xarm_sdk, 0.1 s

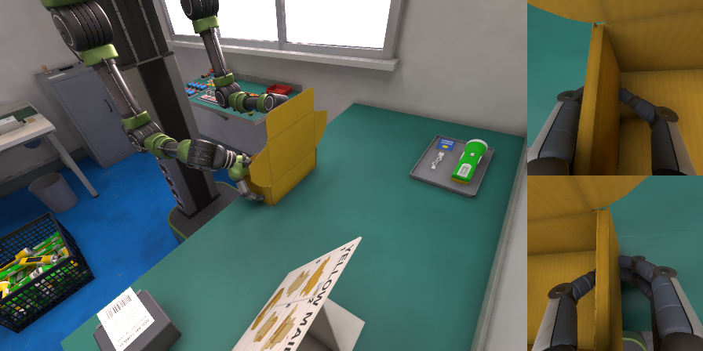R 629 -111 31, 63 9 -77, 4 -100 -8, 9, tips 0 -16 142, 12 11 144, -12 11 144. L 632 134 20, 65 19 -74, -3 -96 -27, 3, tips 0 12 142, 12 -11 147, -12 -7 145. Base. Camera 1082 -510 602, -57 53 -63, 74 66 -12
right.set_servo_cartesian([629.4, -110.6, 31.0, -174.0, -39.2, -1.4])
right.set_gripper_position(63)
right.move_thumb(0.0, -15.5, 142.2)
right.move_index(11.5, 10.7, 143.9)
right.move_middle(-11.5, 11.2, 143.6)
left.set_servo_cartesian([632.2, 134.3, 19.7, -160.0, -38.4, -14.2])
left.set_gripper_position(23)
left.move_thumb(0.0, 11.5, 142.2)
left.move_index(11.5, -11.0, 146.8)
left.move_middle(-11.5, -7.1, 144.8)
base.move(0.0, 0.0, 0.0)

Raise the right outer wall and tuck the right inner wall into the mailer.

right.set_servo_cartesian([628.7, -109.5, 29.2, -178.9, -39.6, -1.1])
right.set_gripper_position(0)
right.move_thumb(0.0, -0.8, 135.9)
right.move_index(11.5, -5.9, 137.3)
right.move_middle(-11.5, -3.8, 138.1)
left.set_servo_cartesian([631.4, 133.5, 12.2, -159.5, -38.4, -14.5])
left.set_gripper_position(0)
left.move_thumb(0.0, -4.6, 134.3)
left.move_index(11.5, 10.3, 137.1)
left.move_middle(-11.5, 7.5, 137.7)
base.move(0.0, -0.3, 0.0)
